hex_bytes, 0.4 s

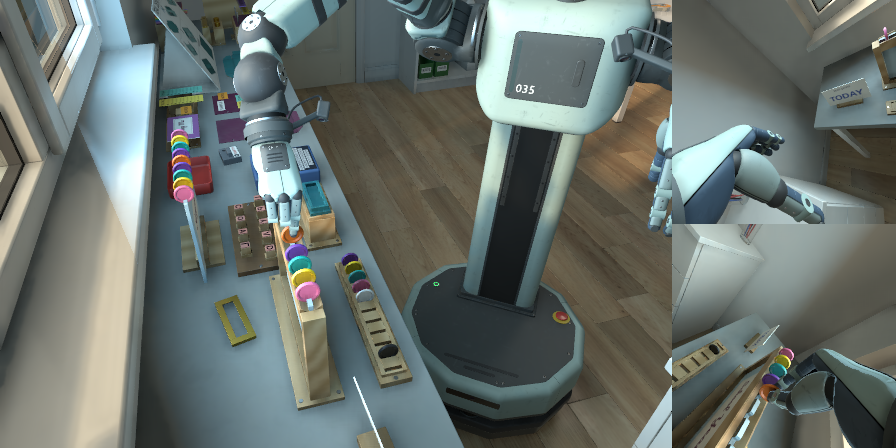R -73 433 551, 1 100 -5, 22 -5 -97, 0, tips 13 33 105, 13 46 106, 6 37 54, -8 35 49. L 339 323 448, 0 100 0, 39 0 92, 81, tips 13 10 103, 18 -89 104, 3 -89 105, -11 -90 102. Base. Camera 1395, -2 62 79, 100 3 0

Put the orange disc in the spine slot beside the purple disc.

8097F085F75D806877FFF800800800800800800800800800800800800800800800800800800000800800800800800800800800800800800800800800800
